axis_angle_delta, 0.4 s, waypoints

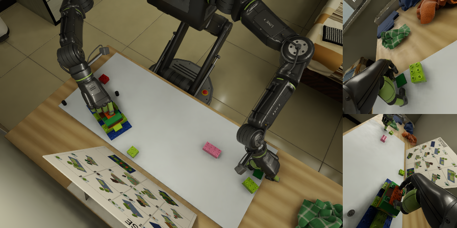R 585 56 99, 1 0 -100, 28 96 0, 20, tips 15 25 124, 15 75 125, 6 45 63, -10 43 56, -22 42 51. L 435 639 8, -1 0 -100, 8 -100 0, 29, tips 16 -16 107, 16 -77 107, 6 -43 74, -10 -41 66, -21 -39 59. Base. Camera 808 480 877, -39 -25 -89, -58 81 3

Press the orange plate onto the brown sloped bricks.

right position: -0.3 -0.3 -2.1; rotation: -0.80 0.55 0.24 1.1; gripper: 0.4; thumb: 0.1 1.5 -0.3; index: 0.2 -1.5 -0.2; middle: 0.0 0.0 0.0; ring: 0.0 0.0 0.0; little: 0.1 0.0 0.1
left position: 0.3 0.0 -0.2; rotation: -0.20 0.95 -0.22 0.1; gripper: 2.7; thumb: 0.0 -0.2 -0.1; index: 0.0 0.3 0.0; middle: 0.0 -0.1 -0.1; ring: 0.0 0.1 -0.1; little: 0.1 0.0 0.0
base: 0.0 0.0 0.0
